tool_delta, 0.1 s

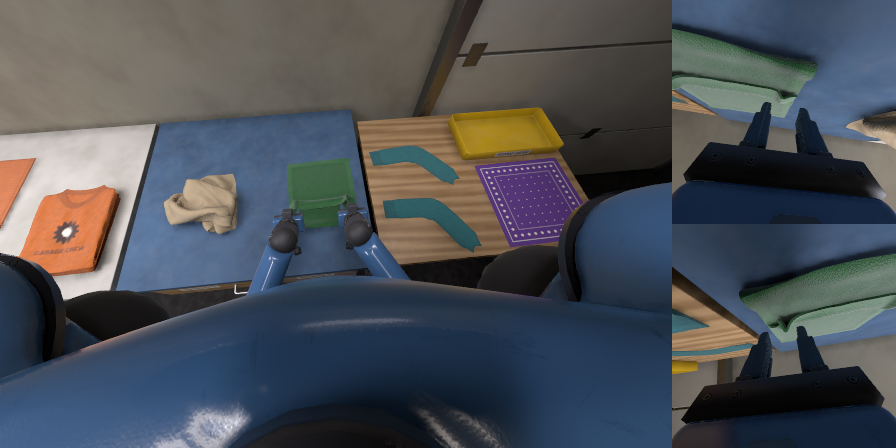R 47 746 377, -8 71 70, -99 -1 -10, 36. L -160 746 354, -7 71 70, -99 0 -10, 36. Base. Head -6 67. Camera 1620, 0 92 39, 100 0 0

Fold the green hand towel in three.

R494501509500498500500 L495499509500498500500 B500500500
